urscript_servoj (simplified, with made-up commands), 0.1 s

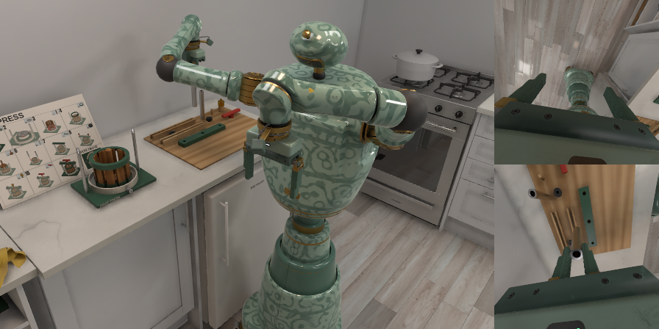R joints 107 62 62 95 34 134 -23, -81 -658 284, -1 -2 -100, 9 100 -2, 21. L joints 130 23 -107 73 163 -121 89, 505 144 379, 0 0 -100, 0 -100 0, 110. Torso joints 395. Base. Camera 1154 562 894, -68 -51 -52, -61 79 2
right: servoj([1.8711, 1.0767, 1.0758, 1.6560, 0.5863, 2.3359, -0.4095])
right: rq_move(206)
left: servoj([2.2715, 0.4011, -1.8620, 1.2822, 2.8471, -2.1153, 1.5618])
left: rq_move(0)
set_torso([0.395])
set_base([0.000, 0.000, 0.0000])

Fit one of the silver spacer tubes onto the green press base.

right: servoj([1.8680, 0.9155, 1.0700, 1.7556, 0.4996, 2.3598, -0.3839])
right: rq_move(255)
set_base([0.000, 0.000, 0.0004])
